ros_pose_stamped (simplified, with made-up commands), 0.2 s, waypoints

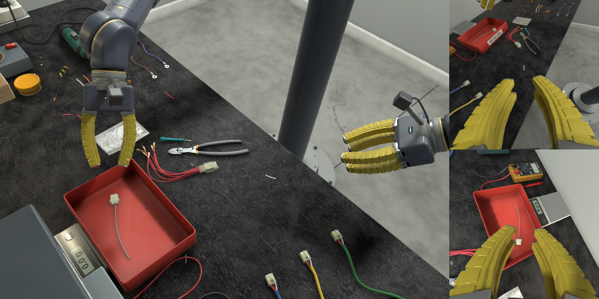R 923 -271 140, 61 24 -75, 54 -82 18, 33. L 704 166 144, 8 -80 -60, -100 -10 0, 33. Camera 1269 90 720, -62 -21 -76, -37 93 4
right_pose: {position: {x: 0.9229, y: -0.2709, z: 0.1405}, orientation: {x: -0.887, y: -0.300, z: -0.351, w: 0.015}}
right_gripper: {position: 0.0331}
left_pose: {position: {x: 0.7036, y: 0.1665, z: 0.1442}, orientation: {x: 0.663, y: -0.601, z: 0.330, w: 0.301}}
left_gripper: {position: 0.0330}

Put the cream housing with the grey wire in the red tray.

right_pose: {position: {x: 0.9036, y: -0.2712, z: 0.1585}, orientation: {x: -0.887, y: -0.301, z: -0.350, w: 0.018}}
right_gripper: {position: 0.0322}
left_pose: {position: {x: 0.7036, y: 0.1663, z: 0.1443}, orientation: {x: 0.663, y: -0.601, z: 0.330, w: 0.300}}
left_gripper: {position: 0.0321}
